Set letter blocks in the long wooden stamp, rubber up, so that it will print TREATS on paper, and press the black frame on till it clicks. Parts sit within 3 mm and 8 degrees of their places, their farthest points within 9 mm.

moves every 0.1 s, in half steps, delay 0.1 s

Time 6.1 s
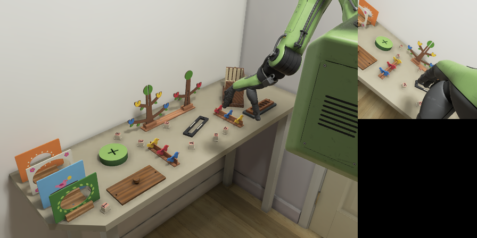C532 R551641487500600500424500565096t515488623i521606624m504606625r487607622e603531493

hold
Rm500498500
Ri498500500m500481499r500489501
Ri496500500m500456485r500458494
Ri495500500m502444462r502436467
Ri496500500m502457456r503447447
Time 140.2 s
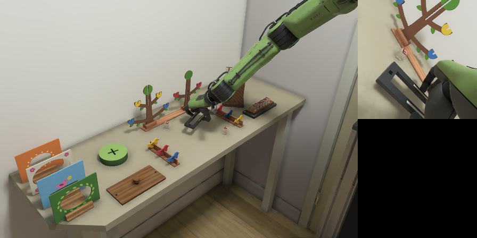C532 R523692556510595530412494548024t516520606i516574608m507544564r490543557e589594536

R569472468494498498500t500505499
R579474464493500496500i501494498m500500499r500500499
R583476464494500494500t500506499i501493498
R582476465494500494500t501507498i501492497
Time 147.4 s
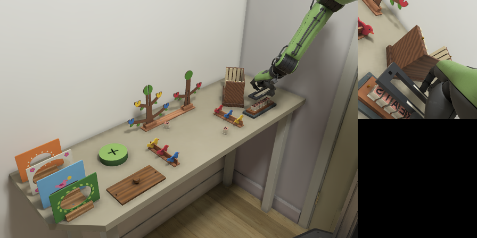C532 R596683595520596520431499573024t516520606i516574608m507544564r490543557e641574580

R500504500e497504503
R500504500e497504501
R501504498e500504500
R501506498e500506500
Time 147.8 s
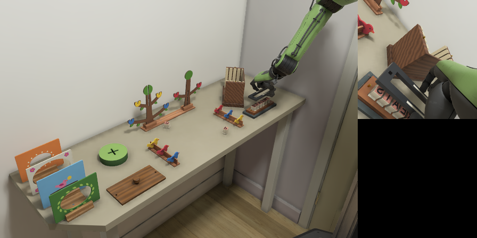C532 R596684595520596520431499573024t516520606i516574608m507544564r490543557e641575580

R500506500e499506502
R500506500e497508501
R500506500e497508501
R500508500e500508500
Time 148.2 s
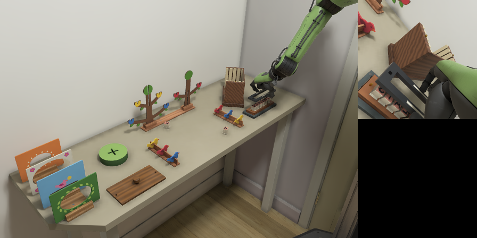C532 R596686595520596520431499573024t516520606i516574608m507544564r490543557e641576580

R500508500e500510500
R501508498e500510500
R501508498e500510500
R500510500e499510502
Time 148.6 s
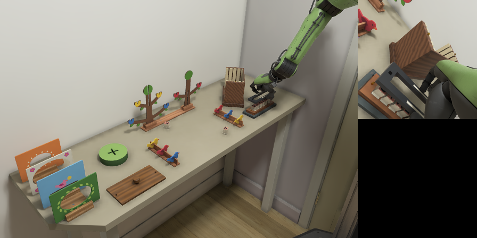C532 R596687595520596520431499573024t516520606i516574608m507544564r490543557e641578580

R500510500e497510501
R500510500e497510501
R500510500e500510500
R500510500e500510500
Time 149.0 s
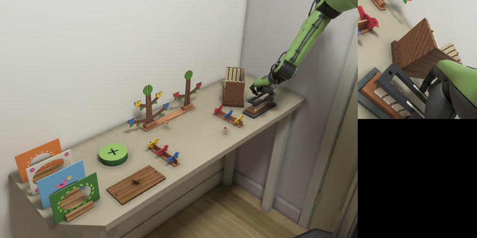C532 R596690595520596520431499573024t516520606i516574608m507544564r490543557e641580580

R501510498e500510500
R501510498e500510500
R500510500e500510500
R500510500e500510500
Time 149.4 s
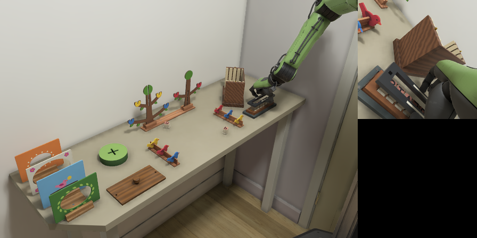C532 R596692595520596520431499573024t516520606i516574608m507544564r490543557e641583580

R500510500e497510501
R500510500e497510501
R500510500e499510502
R501510498e500510500
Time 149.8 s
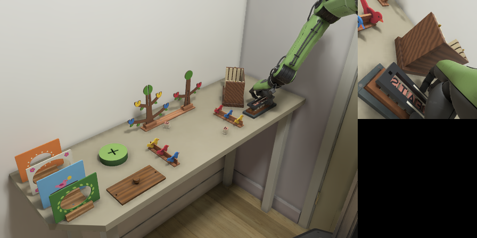C532 R596694595520596520431499573024t516520606i516574608m507544564r490543557e641585580

R501510498e500510500
R500508500e497510501
R500508500e500508500
R500508500e500508500
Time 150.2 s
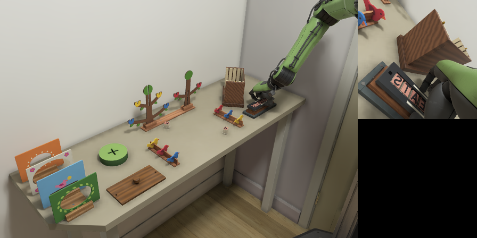C532 R596696595520596521431499573024t516520606i516574608m507544564r490543557e641587580

R500508500e500510500
R500506500e497508501
R500506500e497508501
R500506500e497508501
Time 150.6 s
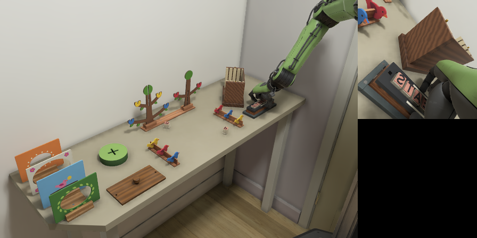C532 R596698595520596521431499573024t516520606i516574608m507544564r490543557e641589580

R500506500e500506500
R500504500e497506501
R500506500t501504499i501495498
R500506500t501505499i501494498
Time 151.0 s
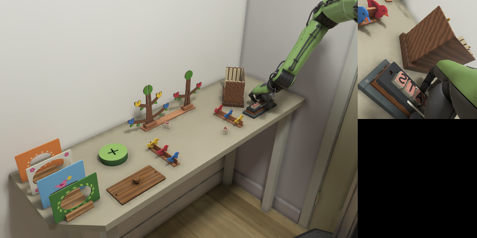C532 R596699595520596521431499573024t516520606i516574608m507544564r490543557e641590581

R500506500i501493498m500501499r500500499
Rt501506499i501492498
R500500500t501507499i501491498
hold
hold
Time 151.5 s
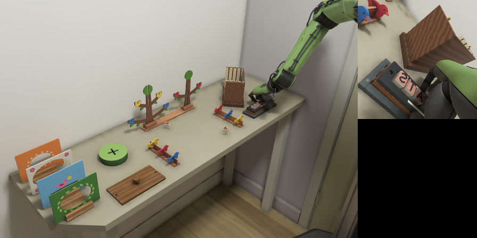C532 R596699595520596521431499573024t516520606i516574607m507545563r490543556e641590580

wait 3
Rt501512498i502487496
Rt502516496i503483494
Rt502517496
hold
hold
R497504501
R497510501e501512498
R497516501e501516498
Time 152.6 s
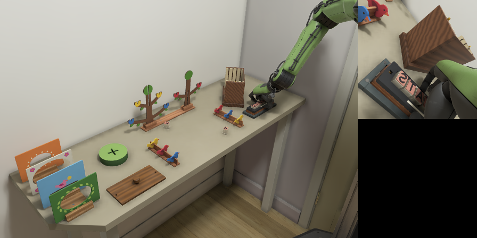C532 R596699595520596521431499573024t516520606i517574607m507545563r490543556e641590580

Re501514498
R499512502
hold
hold
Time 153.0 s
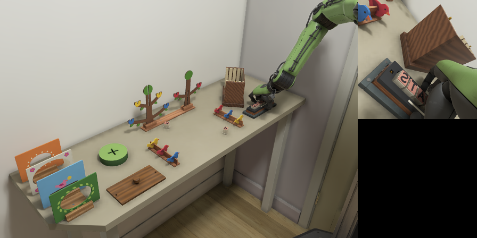C532 R596700595520596521431498573024t516520606i517574607m507545563r490543556e640591581

R499508502
R499500502e505500497
R499494502e505494497
R497492501e503494497
Rt500513496i501488496m500500499e500496500
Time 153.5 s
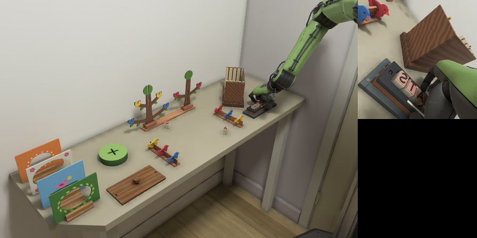C532 R596699595520596520431499573024t517520607i517573607m507545563r490543556e641590580

R500496500t500514495i501487495
Rt500509497i501491497
Ri501492497
Rt500511497i501490497
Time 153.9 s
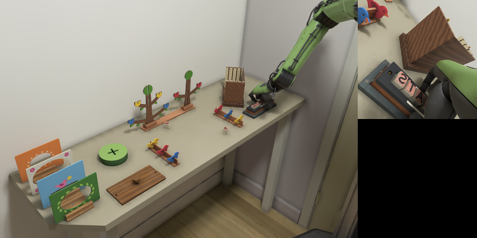C532 R596698595520596520431499573024t516520607i516573607m507545562r490543556e641590580

Rt500508498i501492498
Rt500507498i501493498
Rt500503499i500497499
Rt500499500i500501500
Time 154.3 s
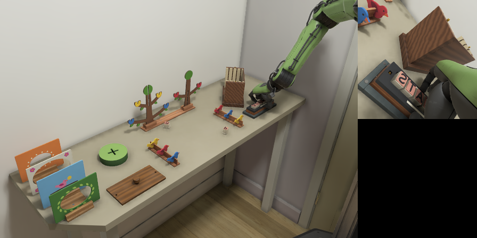C532 R596698595520596520431499573024t516520607i516573608m507545562r490543556e641590580

Rt500498500i500502500
Rt499497500i500503500
Rt499496500i500503499
hold
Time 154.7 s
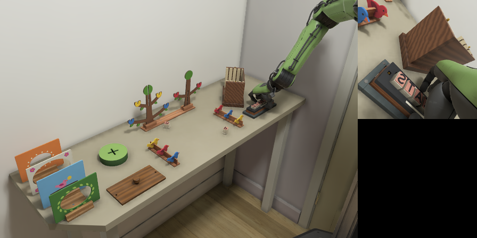C532 R596698595520596521431499573028t516518607i516576608m507545562r490543556e641590580

Ri499501500m500499505r500498504
Rt501500500m500498507r500497506
Rt500501500m500499508r500498508
Rm500499507
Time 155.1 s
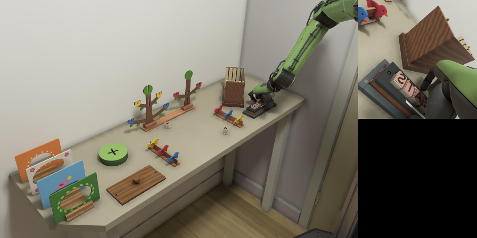C532 R596698595520596520431499573031t516515607i516578607m507544566r490541559e641590580

Rm500500505r500500504
hold
hold
R500494500m500500501r500500501
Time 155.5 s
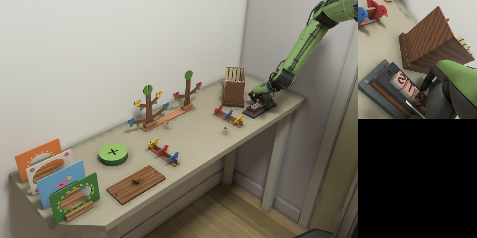C532 R596698595520596520431499573029t516516607i516578608m507543573r490540565e641590580

R500480500e500482500
R500464500e503466499
R500452500e500454500
R501444498e492442504
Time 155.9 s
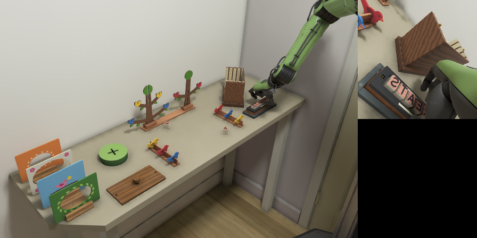C532 R596693595520596520431499573029t516516607i516578608m507543574r490540566e641585580

R498442499e492440506
R500450500e497450503
R500456500e500456500
R500456500e500458500
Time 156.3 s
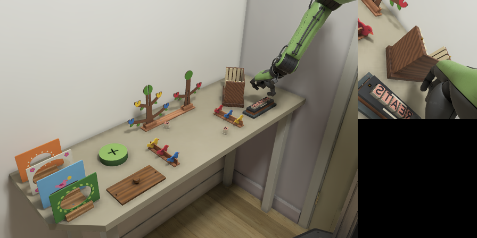C532 R596681595520596521431498572029t516516607i516578608m507543574r490540566e640573581

R500458500e503460499
R500468500e508472494
R500482500e506486496
hold
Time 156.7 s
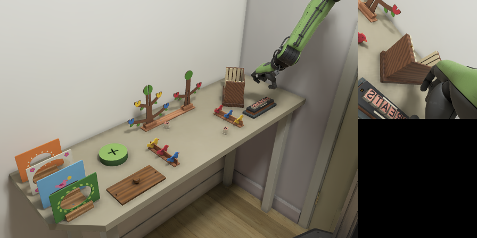C532 R596674595520596520431499573029t516516607i516578608m507543574r490540566e641565581

hold
hold
hold
hold
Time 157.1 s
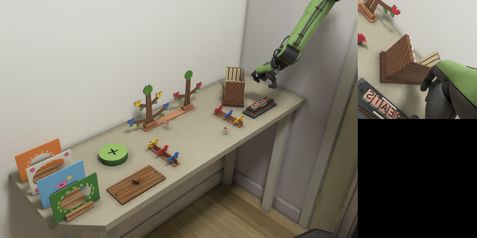C532 R596674595520596520431499573029t516516607i516578608m507543574r490540566e641565580

hold
hold
hold
hold
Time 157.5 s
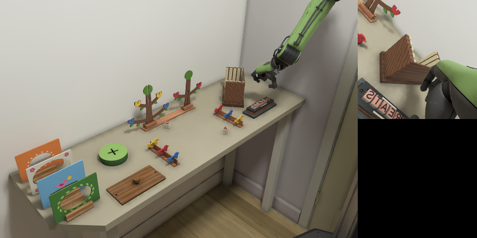C532 R596673595520596520431499573029t516516607i516578608m507543574r490540566e641565580

hold
hold
hold
hold
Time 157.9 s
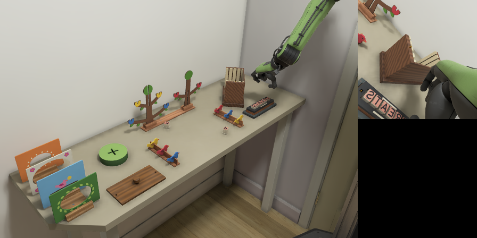C532 R596673595520596520431499573029t516516607i516578608m507543574r490540566e641565580

done
